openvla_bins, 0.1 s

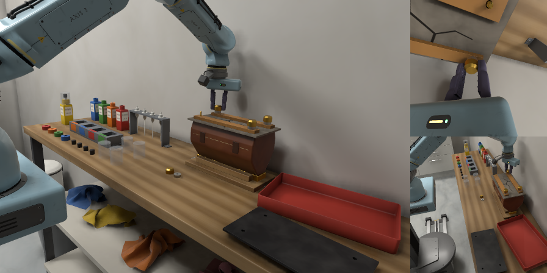R 30 -98 918, -5 96 28, -97 -11 20, 24. Base. Camera 350, 5 -96 -28

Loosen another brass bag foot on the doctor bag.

128 128 126 130 89 116 0 128 128 128
